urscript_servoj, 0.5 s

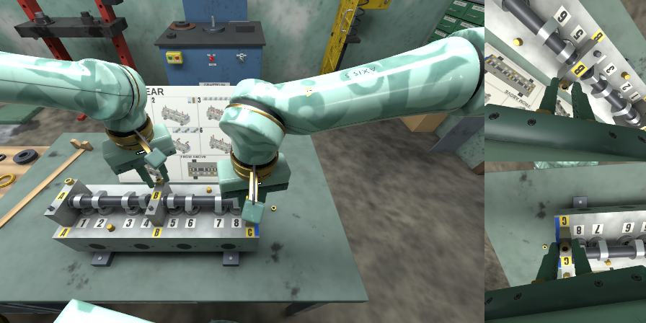R joints 116 5 -103 109 -102 87 -128, 354 41 186, 0 0 -100, -38 93 0, 22. L joints 133 59 -126 131 125 -89 134, 375 256 186, 0 0 -100, -67 74 0, 22. Torso joints 302. Base. Head 12 48. Camera 157 17 535, 65 14 -74, 21 -98 0
servoj([2.0304, 0.0805, -1.8050, 1.8967, -1.7792, 1.5217, -2.2264]) # right
rq_move(203) # right
servoj([2.3160, 1.0292, -2.2040, 2.2939, 2.1744, -1.5495, 2.3387]) # left
rq_move(203) # left
set_torso([0.302])
set_base([0.000, 0.000, 0.0000])
set_head([0.2091, 0.8372])

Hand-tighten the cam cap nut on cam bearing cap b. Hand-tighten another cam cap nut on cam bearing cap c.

servoj([2.0322, 0.0785, -1.8071, 1.8934, -1.7755, 1.5200, -2.2726]) # right
rq_move(254) # right
servoj([2.3186, 1.0256, -2.2100, 2.2926, 2.1736, -1.5446, 2.3777]) # left
rq_move(254) # left
